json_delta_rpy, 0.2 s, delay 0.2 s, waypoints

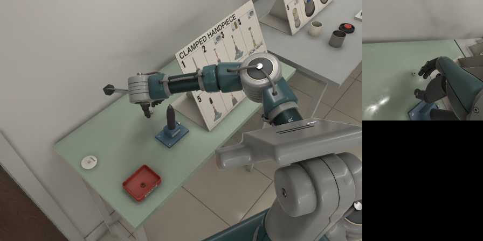R 666 15 72, -1 1 -100, 86 -51 -1, 34, tips 15 22 124, 24 71 125, 6 72 125, -10 40 66, -21 39 60. Base. Camera -31 193 864, 59 -25 -77, -42 -91 -3

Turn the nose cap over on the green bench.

{"arm": {"position": {"x": 23.1, "y": -8.0, "z": -17.7}, "rotation": {"roll": -0.3, "pitch": -0.3, "yaw": -9.5}, "thumb": {"thumb_x": -0.4, "thumb_y": -0.1, "thumb_z": 0.0}, "index": {"index_x": 0.2, "index_y": -0.3, "index_z": 0.0}, "middle": {"middle_x": 0.0, "middle_y": 0.1, "middle_z": 0.0}, "ring": {"ring_x": -0.1, "ring_y": 0.0, "ring_z": -0.2}, "little": {"little_x": 0.3, "little_y": -0.1, "little_z": 0.1}}, "base": {"forward": -0.3, "left": 0.1, "turn_left": 0.0}}
